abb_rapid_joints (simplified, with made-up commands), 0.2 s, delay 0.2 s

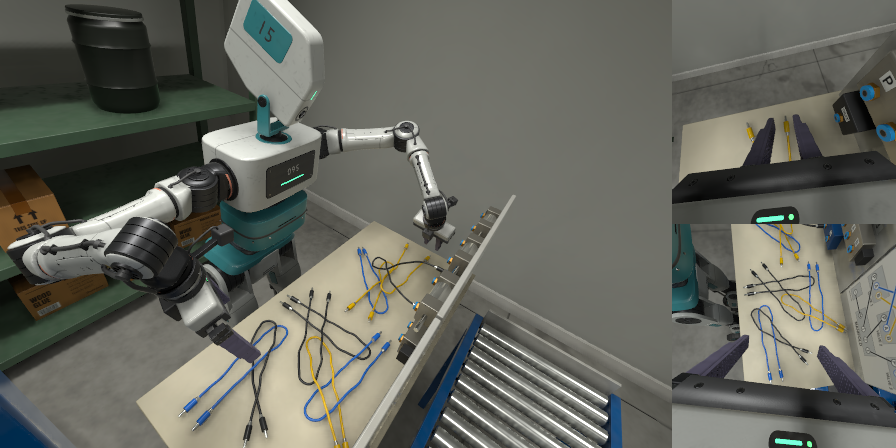R joints 80 87 -51 101 116 -104 -50, 374 -400 249, 12 38 -92, 95 -30 0, 128. L joints 109 33 -125 86 84 -90 133, 537 351 90, 5 54 -84, 99 -11 -1, 34. Torso joints 370. Base. Camera 672 -615 764, -40 70 -59, 81 58 14
T_ROB_R: MoveAbsJ [79.7,86.9,-50.6,101.1,115.9,-104.3,-49.8], v10, fine, tool0;
T_ROB_R: g_MoveTo 128.0;
T_ROB_L: MoveAbsJ [109.1,32.6,-124.8,85.8,83.9,-90.4,132.8], v10, fine, tool0;
T_ROB_L: g_MoveTo 33.6;
Set_torso [369.6];
Set_base [0.0,0.0,0.0];

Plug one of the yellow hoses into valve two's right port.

T_ROB_R: MoveAbsJ [79.7,86.8,-50.7,101.0,115.9,-104.3,-49.8], v10, fine, tool0;
T_ROB_L: MoveAbsJ [108.7,32.2,-124.8,84.6,83.8,-90.3,132.9], v30, fine, tool0;
Set_base [0.1,0.0,0.0];
